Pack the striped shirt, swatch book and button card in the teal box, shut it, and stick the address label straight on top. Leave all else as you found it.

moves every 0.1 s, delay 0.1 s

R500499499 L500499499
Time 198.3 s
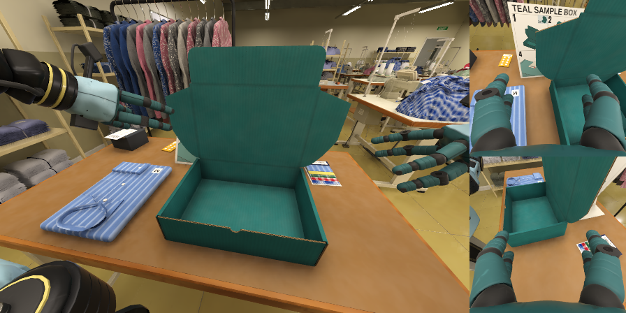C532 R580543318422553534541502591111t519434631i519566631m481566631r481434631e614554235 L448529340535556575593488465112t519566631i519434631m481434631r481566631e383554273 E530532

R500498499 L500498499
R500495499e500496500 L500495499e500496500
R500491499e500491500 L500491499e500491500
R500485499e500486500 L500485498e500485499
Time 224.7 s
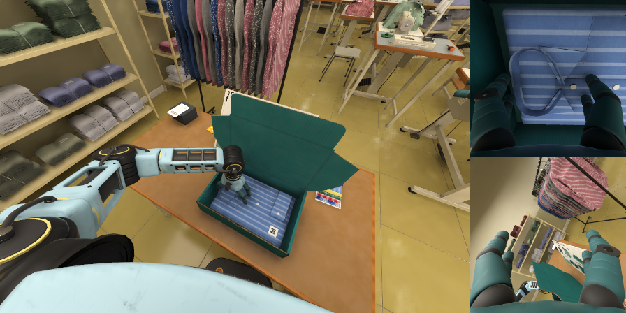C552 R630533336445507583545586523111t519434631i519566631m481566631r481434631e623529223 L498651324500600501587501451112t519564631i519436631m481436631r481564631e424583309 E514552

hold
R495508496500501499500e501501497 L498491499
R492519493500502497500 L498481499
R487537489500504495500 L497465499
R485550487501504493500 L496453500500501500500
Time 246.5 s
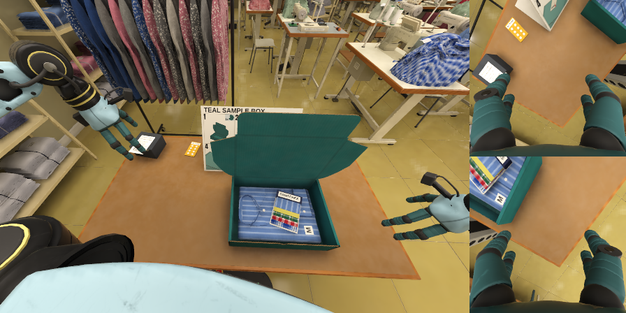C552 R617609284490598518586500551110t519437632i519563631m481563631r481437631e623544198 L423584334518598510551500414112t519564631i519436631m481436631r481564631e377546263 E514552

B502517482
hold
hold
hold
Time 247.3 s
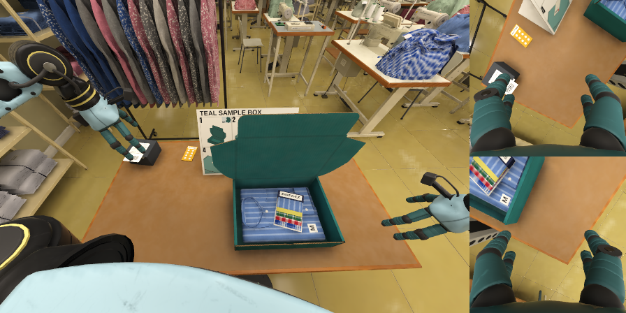C552 R617609284489598518586500551110t519437632i519563631m481563631r481437631e622545199 L423583334518598511551500414112t519564631i519436631m481436631r481564631e376546263 E514552

hold
hold
hold
Lm500499500
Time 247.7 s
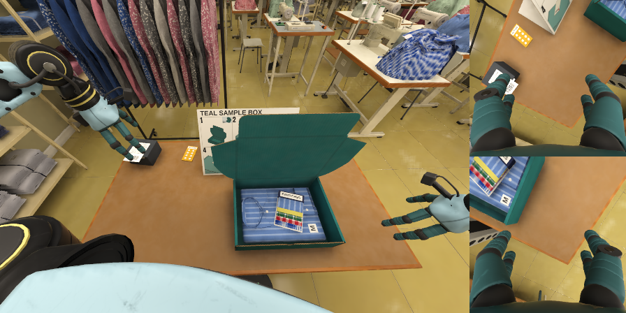C552 R617609284490598518586500551110t519437632i519563631m481563631r481437631e622545199 L423583334518598511551500414112t519564631i519436631m481436631r481564631e376546263 E514552

Lt500501500i500499500r500501500
Lt500502500i500498500m500498500r500502500
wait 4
L500501500t500499500i500501500m500502500r500498500
L502506505500497500500t500487500i500512500m500513500r500487500
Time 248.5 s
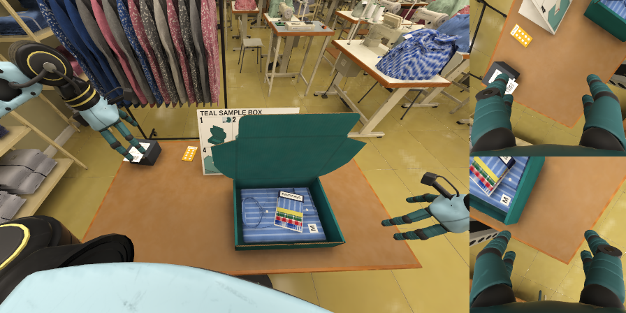C552 R617609284490598518586500551110t519437632i519563631m481563631r481437631e622545199 L423583334518598511551500414112t519566631i519434631m481434631r481566631e376546263 E514552

L505513512501493500500
L509524523501487500500t500488500i500511500m500512500r500488500
L512533532502483500500t500489500i500510500m500511500r500489500
L514539539503480500500t500488496i500511500m500512497r500488497
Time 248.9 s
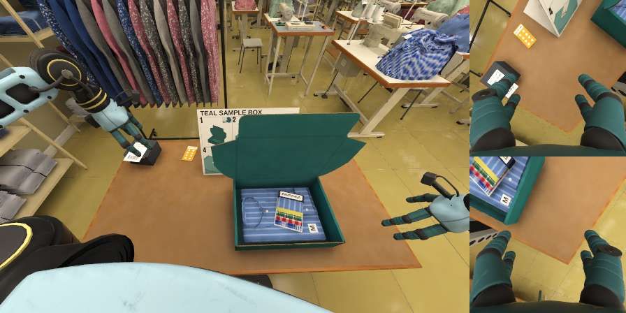C552 R617609284490598518586500551110t519437632i519563631m481563631r481437631e622545199 L425589340517598512559500419091t519553631i519446632m481447631r481553631e377547267 E514552

L515541542504479500500t500488491i500511497m500512493r500488493
L516542543504479499500t500490488i500510491m500513487r500487487
L517541543504479498500i500511487m500506491r500494491
L517541544505478498500t500496494i500505491m500505492r500495492
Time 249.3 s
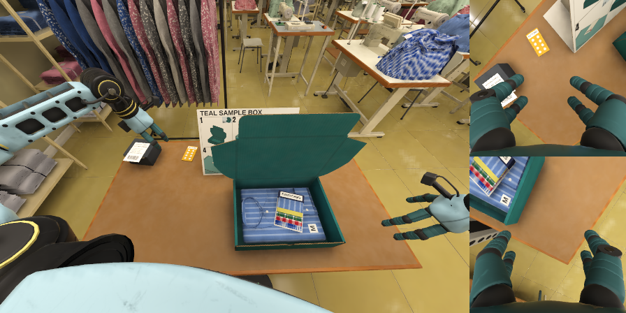C552 R617609284490598518586500551110t519437632i519563631m481563631r481437631e622544198 L430603354514597518576501435063t519538622i519458627m481462623r481538623e380552278 E514552

L517540545505478498500t500499499i500504495m500501498r500499498
L517541545505478498500t500496499i500505501m500506498r500494498
L517541545505479498500t500500499i500502498m500501499r500499499
L516542542506479498500t500500499i500501497m500500499
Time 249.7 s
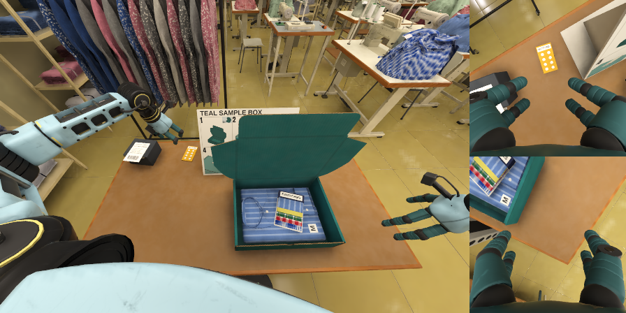C552 R617609284490598518586500551110t519437632i519563631m481563631r481437631e622544198 L435617370511596525590501457053t519534618i519465621m481466619r481534619e387559290 E514552

L514542538506480497500
L510537528505483497500
L506529517505487498500e515511512
L503518508504492499500
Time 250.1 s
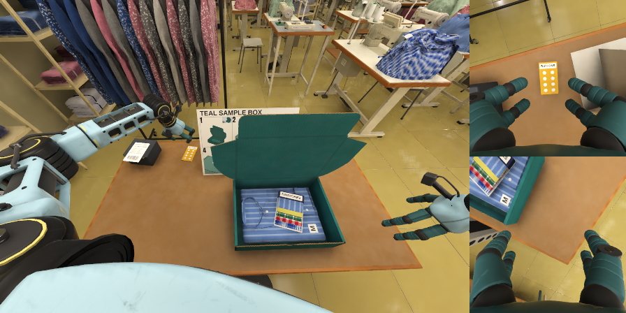C552 R617609284490598518586500550110t519437632i519563631m481563631r481437631e622544198 L440631382507595531597500477054t519535618i519465618m481465618r481535618e397567299 E514552

hold
hold
hold
hold
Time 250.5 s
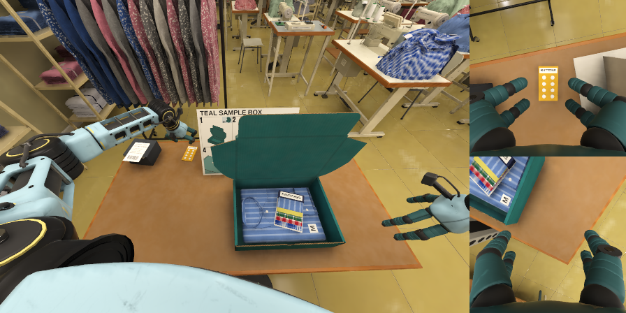C552 R617609284490598518586500551110t519437632i519563631m481563631r481437631e622544198 L440634383506594534598500482054t519535618i519465618m481465618r481535618e398568300 E514552

hold
L500510501
L500521503
L501536505
L501546507
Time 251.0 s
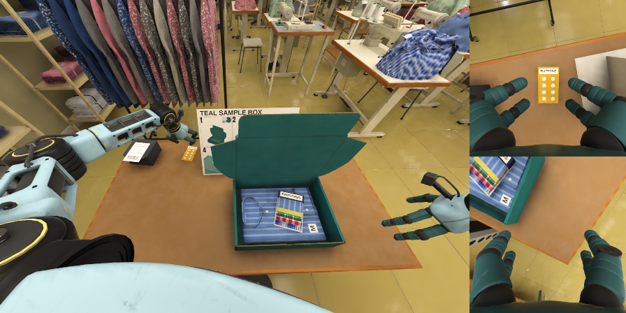C552 R617609284490598518586500551110t519437632i519563631m481563631r481437631e622544198 L441638384506594534598500482054t519535618i519465618m481465618r481535618e399569301 E514552

L501549506500499500500
L501546505
L501536503
L500526501
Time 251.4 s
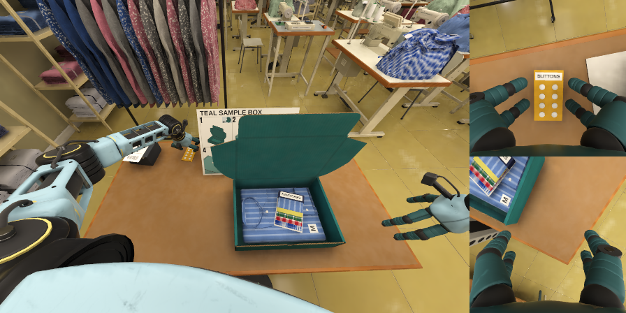C552 R617609284490598518586500551110t519437632i519563631m481563631r481437631e622544198 L441654387506594533599500483054t519535618i519465618m481465618r481535618e406576303 E514552

L499514500
L499507499
hold
hold
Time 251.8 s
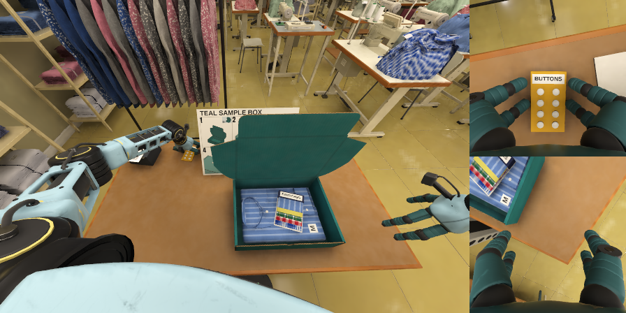C552 R617609284490598518586500551110t519437632i519563631m481563631r481437631e622544198 L441659387506594534599500483054t519535618i519465618m481465618r481535618e408579304 E514552

hold
Lt500493495i500507495m500507495r500493495
hold
Lt500494495i500506495m500507495r500494495
Lt500496496i500504496m500498501r500502501
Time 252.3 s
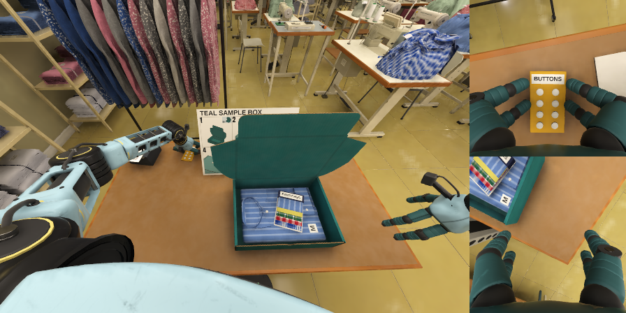C552 R617609284489598518586500551110t519437632i519563631m481563631r481437631e622544198 L441659387506594534599500483045t519530614i519469615m481468615r481532615e409579304 E514552

Li500503497
Lt500499500i500501500m500502499r500498499
Lt500496499i500507498m500510495r500489495
Lt500497499i500505499m500509496r500490495
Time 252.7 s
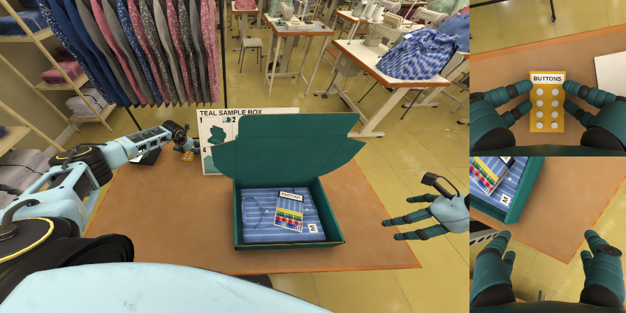C552 R617609284489598518586500551110t519437632i519563631m481563631r481437631e622544198 L441659387506594534599500483037t519526611i519473611m481470614r481531615e408579304 E514552

Li500505498
Lt500499499m500508496r500492496
L499502499t500502500i500496500m500503497r500497497
L499503499m500504496r500496496
Lm500504496r500496496
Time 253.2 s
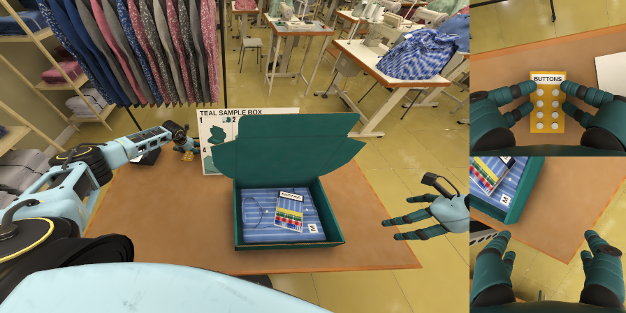C552 R617609284489598518586500551110t519437632i519563631m481563631r481437631e622544198 L441659387506594534599500483029t519523609i519478610m481472612r481528613e409579304 E514552

L500502499i500498500m500505495r500495495
L500500499
L499496499m500506494r500494494
L499491499r500494493
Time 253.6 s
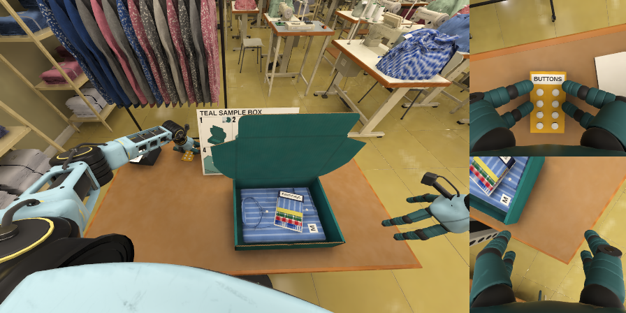C552 R617609284489598518586500551110t519437632i519563631m481563631r481437631e622544198 L441659387506594533599500483035t519525610i519474610m481472612r481528612e409579304 E514552

L499483499m500507493r500493493
L500475499r500493492
L500468499m500507492r500492492
L500467499m500508491r500492491
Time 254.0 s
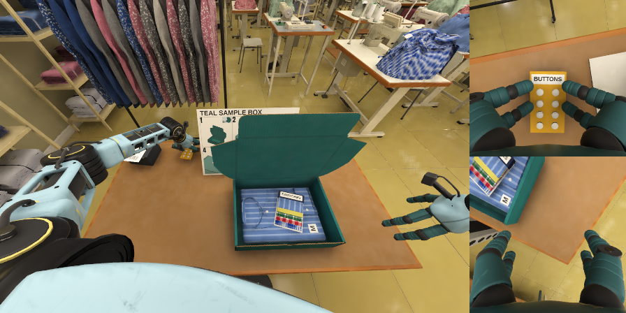C552 R617609284489598518586500551110t519437632i519563631m481563631r481437631e622544198 L441653387506594534599500483035t519525610i519474610m481472612r481528612e407577303 E514552

L499472499
L499481499m500509490r500491490
hold
L500496499m500510489r500490489
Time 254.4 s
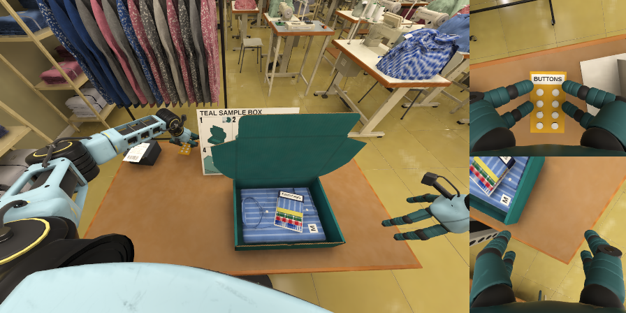C552 R617609284489598518586500551110t519437632i519563631m481563631r481437631e622544198 L441645387506594534599500483035t519525610i519474610m481472612r481528612e404573303 E514552

Lr500490488
Lm500510488
Lm500511487r500489487
hold
Lm500511486r500489486 B496495504
Lm500512486r500488486 B489486510
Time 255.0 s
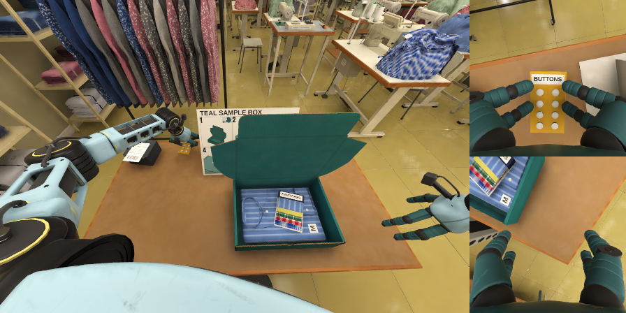C552 R617609284490598518586500551110t519437632i519563631m481563631r481437631e622544198 L441644387506594534599500483035t519525610i519474610m481472612r481528612e403573303 E514552

B482475518
B475466524
B470459530
B465453534
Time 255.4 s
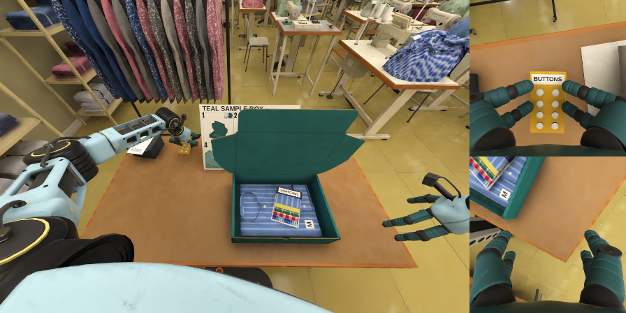C552 R617608283490598518586500550110t519437632i519563631m481563631r481437631e623544196 L442645386506594533599500483035t519525610i519474610m481472612r481528612e404573301 E514552

B463448537
B462446539
B462447539
B464450536
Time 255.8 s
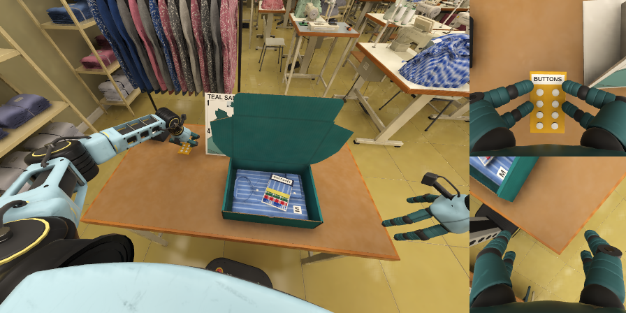C552 R617609284490598518586500551110t519437632i519563631m481563631r481437631e623544198 L441644387506594534599500483035t519525610i519474610m481472612r481528612e404573303 E514552

B467455533
B472461528
L498501501 B477469523
B484478516
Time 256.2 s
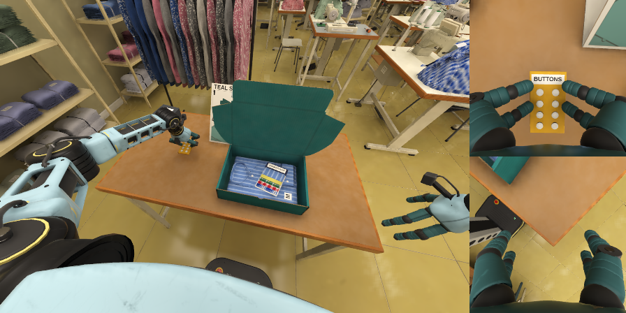C552 R616609285489598518586500551110t519437632i519563631m481563631r481437631e622545200 L441644387506594534599500483035t519525610i519474610m481472612r481528612e403573304 E514552

B492489508
Lm500513485
hold
hold
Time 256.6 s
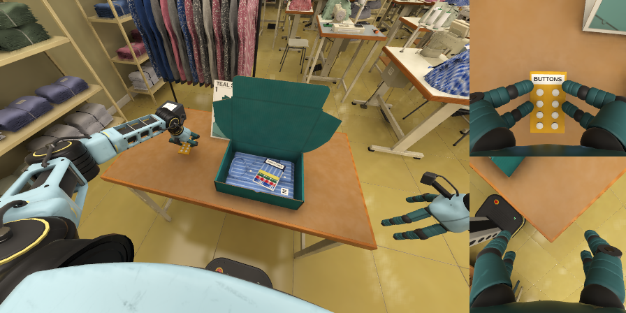C552 R616609285489598518586500551110t519437632i519563631m481563631r481437631e621545200 L440644388506594534599500483035t519525610i519474610m481472612r481528612e403573304 E514552

hold
Lr500487485
hold
hold
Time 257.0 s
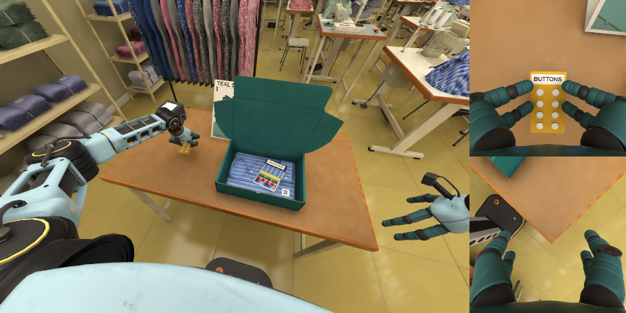C552 R617609284490598518586500550110t519437632i519563631m481563631r481437631e622544198 L441644387506594534599500483035t519525610i519474610m481472612r481528612e403573302 E514552

hold
hold
hold
hold
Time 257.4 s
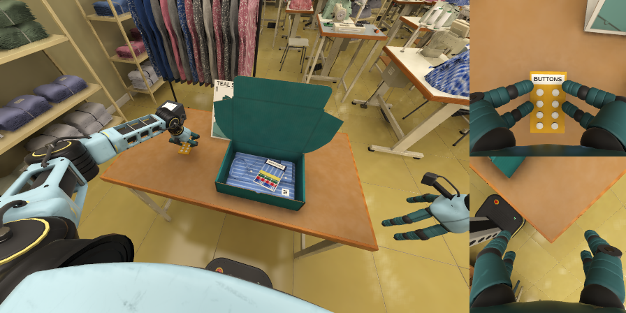C552 R617609284490598518586500551110t519437632i519563631m481563631r481437631e622544198 L441644387506594534599500483035t519525610i519474610m481472612r481528612e403573302 E514552

L506494491
L513489482
L523481469
L532474460
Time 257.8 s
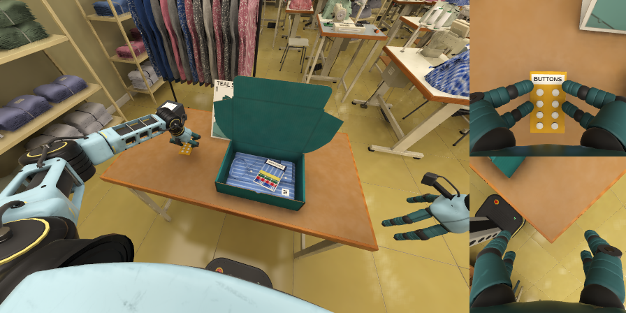C552 R617609284489598518586500551110t519437632i519563631m481563631r481437631e622544198 L444642384506594534599500483035t519525610i519474610m481472612r481528612e402572302 E514552

L539469456501501500500m500514485
L544467456
L548468459
L552469462r500486485
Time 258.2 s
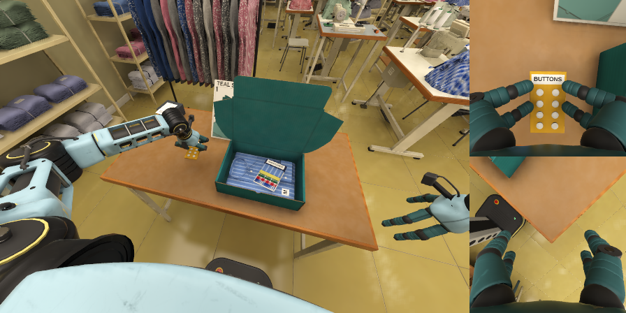C552 R617609284489598518586500551110t519437632i519563631m481563631r481437631e622544198 L457632370506593535598501482035t519525610i519474610m481472612r481528612e398569299 E514552

L556471466499501500500
L559474470
L563477474
L565482477500501500500
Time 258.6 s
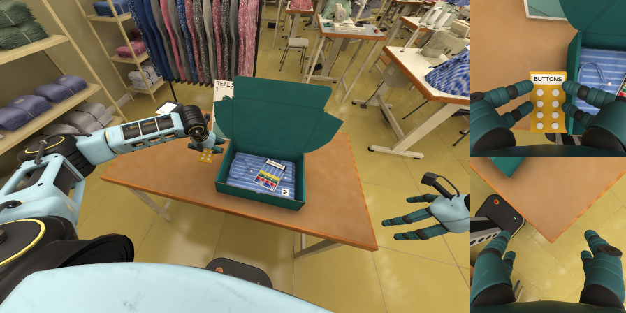C552 R617609284490598518586500551110t519437632i519563631m481563631r481437631e622544198 L476623359506593535598501482035t519525610i519474610m481472612r481528612e403570303 E514552

L567487481
L568493484500501500500
L569498486500502500500
L569503488
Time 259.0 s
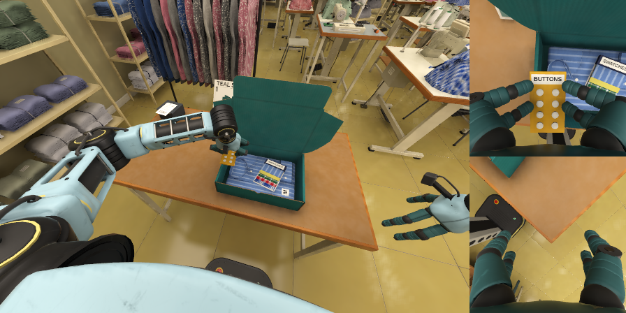C552 R616609284490598518586500551110t519437632i519563631m481563631r481437631e622544198 L499619353506594535598501481035t519525610i519474610m481472612r481528612e419573312 E514552

L569509490500502499500
L567515492
L565522493
L561528494500501499500
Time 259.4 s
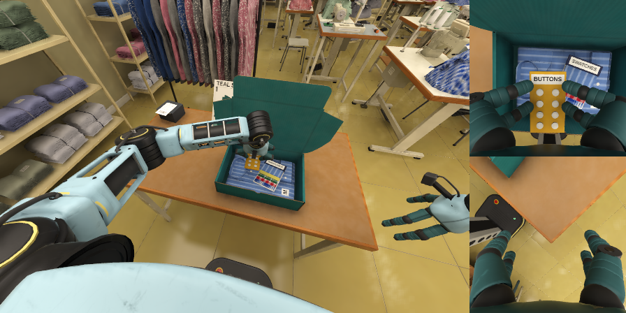C552 R616609284490598518586500550110t519437632i519563631m481563631r481437631e622544198 L522623349506594534598501479035t519525610i519474610m481472612r481528612e441575316 E514552

L552537496500502498500
L540544497500502498500
L524544498m500515485
L510539499
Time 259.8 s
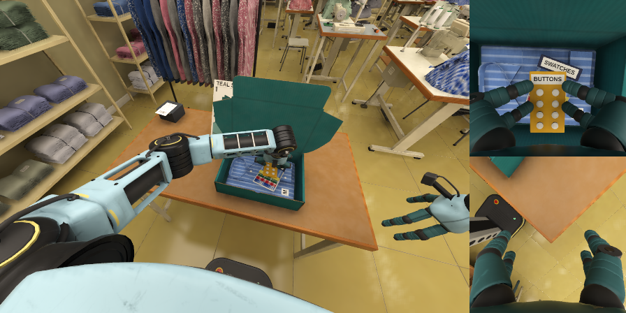C552 R616609284490598518586500550110t519437632i519563631m481563631r481437631e621544198 L539635348507594533597501478035t519525610i519474610m481472612r481528612e460578313 E514552

L501532500
L498525500r500485485
L498516500
hold
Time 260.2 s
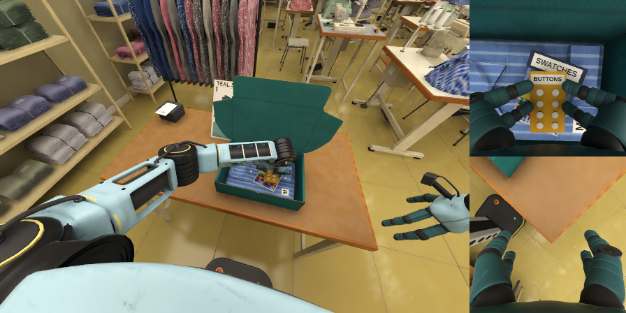C552 R616609284490598518586500551110t519437632i519563631m481563631r481437631e622544198 L541646348508594533597500477035t519525610i519474610m481472612r481528612e464582309 E514552

hold
hold
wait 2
L498500499
L498501500
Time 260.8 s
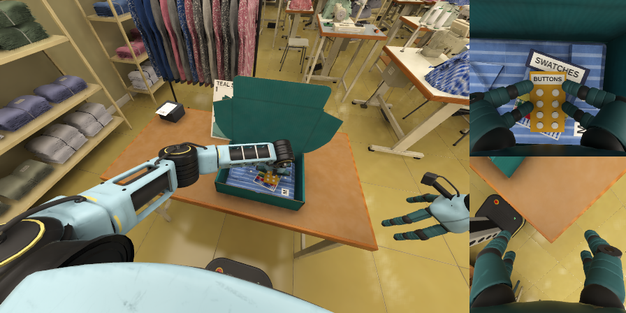C552 R616609284489598518586500551110t519437632i519563631m481563631r481437631e622544198 L541647348508594534597500477035t519525610i519474610m481472612r481528612e464582309 E514552

hold
L498500500
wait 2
Lt500506505i500494505m500512492r500488492
Lt500510508i500490508m500508498r500492498
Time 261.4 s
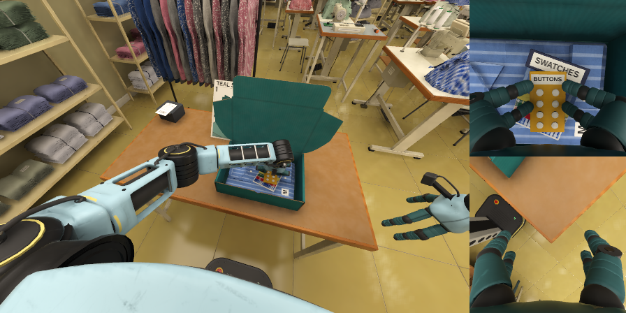C552 R616609284489598518586500551110t519437632i519563631m481563631r481437631e622544198 L541647349508594533597500477035t519525610i519474610m481472612r481528612e464582309 E514552

Lt500510508m500507500r500494500
Lt500506504m500506501r500495501
Li500497502m500504501r500496502
Lm500503502r500498503
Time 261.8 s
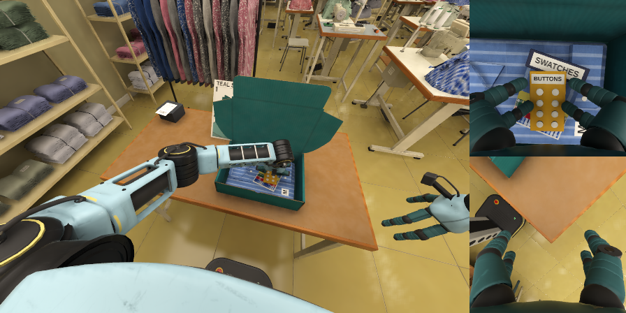C552 R616609284489598518586500551110t519437632i519563631m481563631r481437631e622544198 L541647349508594533597500477055t519536618i519465618m481472615r481528614e464582309 E514552

Lm500502502r500499503
Lm500500502r500501503
Lm500499501r500503503
Lm500498501r500505503
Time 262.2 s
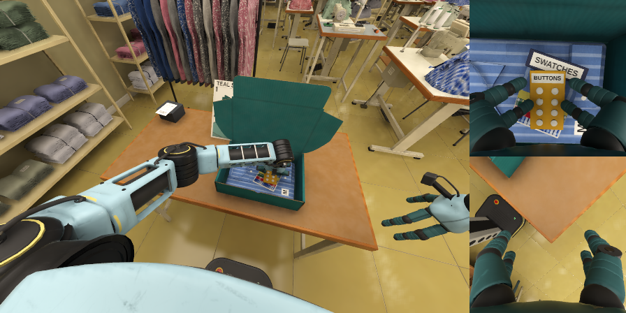C552 R616609284489598518586500551110t519437632i519563631m481563631r481437631e622544198 L541647349508594533597500477056t519536618i519464618m481471617r481527616e464582309 E514552

Lm500495501r500507503
L499500499m500494501r500508503
Lr500509503
Lr500509503
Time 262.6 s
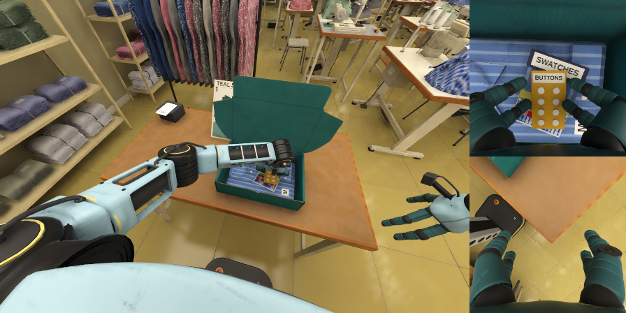C552 R616609284489598518586500551110t519437632i519563631m481563631r481437631e622544198 L541647349508594533597499477056t519536618i519464618m481467618r481530618e464582309 E514552

R498498501t500506500i500494500m500493500r500507500 L499499499m500498500r500508502
R495492507502498500500t500511500i500489500m500489500r500512500 L500490499r500503500
R490484516504496500500i500489500m500489500 L500480499
R484474528507493499500t500510499i500490499m500490499r500511499 L498464499501502500500r500499499
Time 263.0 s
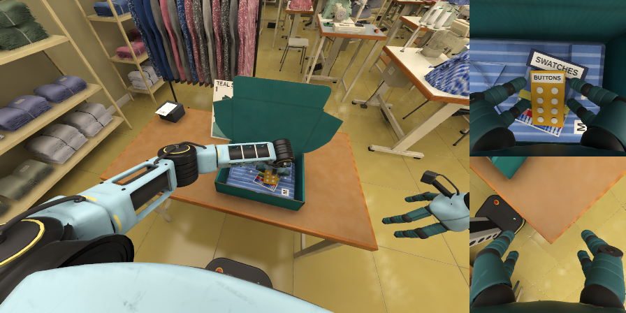C552 R616608286489598519586500551095t519445632i519556632m481556632r481445632e622545199 L541646348508594533597500477056t519536618i519464618m481465618r481538620e463582309 E514552

R479466538509491499500t500510499i500490499m500490499r500511499 L493453498501506500500r500498499
R476461546510489499500t500510500i500489500m500489500r500511500 L480447498502512499500
R476459549510488499500t500512500i500488500m500488500r500512500 L467447498502517499500
R476460550509488499500t500512500i500488500m500488500r500513500 L456449499503520498500
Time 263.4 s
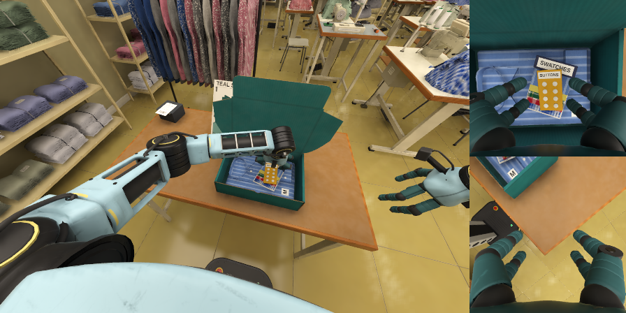C552 R609597299488596527580493560071t519456631i519544631m481544631r481457631e624548206 L538630348512593535595499469056t519536618i519464618m481464618r481537619e458577313 E514552

R476460551509488499500t500511500i500488500m500488500r500512500 L451451500503520498500
R476461551509489499500t500512500i500488500m500488500r500512500 L449453501504520498500
R475462552508489498500t500512500i500488500m500488500r500512500 L448454503504520498500
R474463551508488498500t500511500i500488500m500488500r500511500 L448454504504521498500
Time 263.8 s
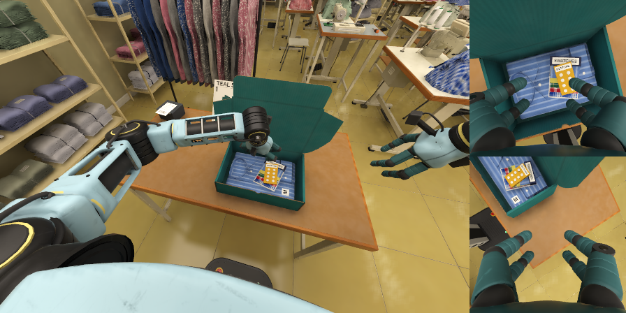C552 R602583316484593534571487570043t519471631i519531631m481531631r481471631e626554223 L523614348523591535585499448056t519536618i519464618m481464618r481536619e437571317 E514552

R472464551508488497500t500505499i500493499m500493499r500507499e487500560 L448454506504521498500
R469465551508487497500t500514495i500479493m500479493r500521493e483494558 L448454509504521498500e445485483
R467466550507487496500t500506499i500492498m500492498r500508498 L449455511505521497500e450485480
R464468549507487496500t500512496i500482493m500482493r500518493 L449455514505522497500
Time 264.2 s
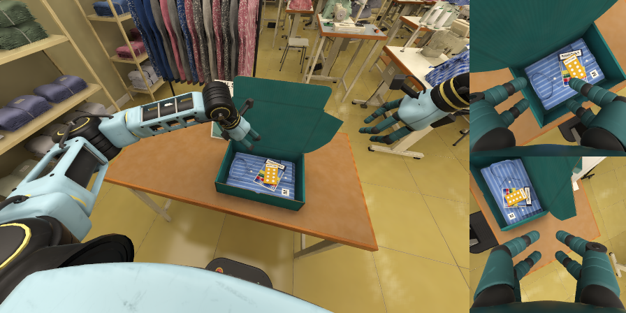C552 R593571334481590539559479578015t519484629i519516629m481516629r481486629e623555244 L506598350534588533570500429056t519536618i519464618m481464618r481536619e417565313 E514552

R462469548507487495500t500494502i500507503m500507503r500492503 L450455518505522497500
R459470547507486494500t500493502 L452457522506522497500
R458471545507485493500 L455459527506522497500
R456472544508485493500 L460464533507522497500
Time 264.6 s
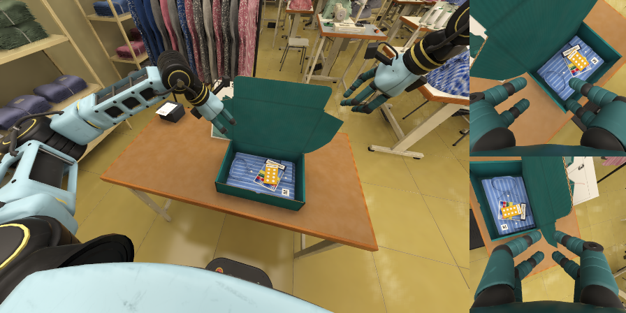C552 R580561351479589541544471585018t519482630i519516630m481516630r481484630e613550262 L490584357545585528550503413056t519536618i519464618m481464618r481536619e403560306 E514552

R457474541508485492500 L465470538507522497500
R464478533507487493500 L474480544507522497500
R473484524505490494500 L482490548508521498500
R485490513 L492501550509521498500
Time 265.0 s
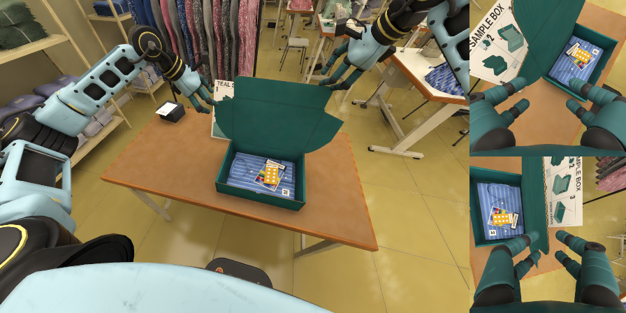C552 R567552364479588544527462589023t519480631i519520631m481520631r481481631e600542275 L479575370555581521525508404056t519536618i519464618m481464618r481536619e401558304 E514552

R494496505502498498500 L499509548509520498500
L504512539508516499500
L505511528506512500500
R501499498501500500500 L503507515
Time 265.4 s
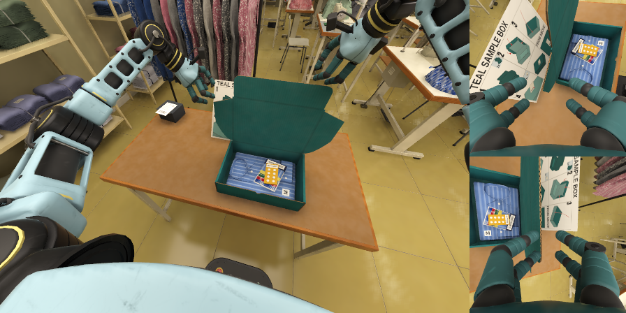C552 R564551367480587545523460589023t519480631i519520631m481520631r481481631e595540278 L478577385561578515503516401056t519536618i519464618m481464618r481536619e411558311 E514552

hold
L500501500502500500500
hold
hold
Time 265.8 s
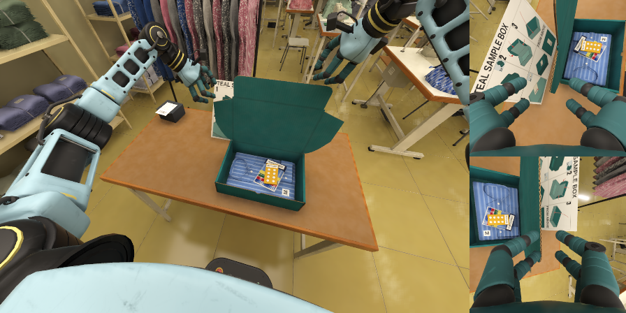C552 R564551367480587545523459588023t519480631i519520631m481520631r481481631e595540278 L479578388561578514500519402056t519536618i519464618m481464618r481536619e416558313 E514552

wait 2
R501500498 L501499498
L502498498
hold
L502499498
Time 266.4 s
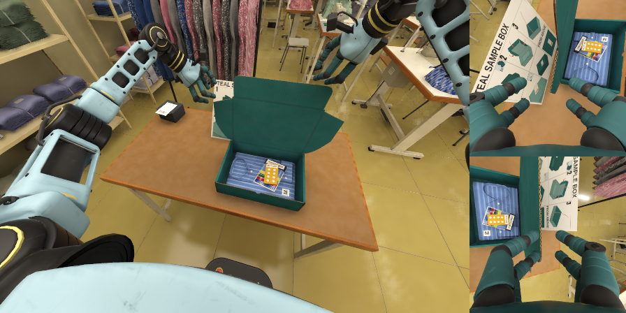C552 R564551367480587545523459588023t519480631i519520631m481520631r481481631e596540278 L479578388561577515500519402056t519536618i519464618m481464618r481536619e415558313 E514552

hold
hold
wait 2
Lt500505505i500495505m500495505r500505505
Lt500515511i500485511m500485511r500515511
